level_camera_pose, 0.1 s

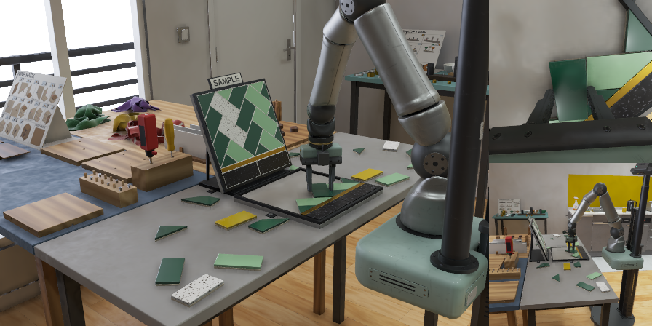R 197 547 1442, 0 100 0, 100 0 4, 50. Base. Camera 581, -1 31 95, 100 3 0
R549637610500600500600500504050 B500500500

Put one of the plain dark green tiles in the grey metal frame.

R549637610500600500600500504065
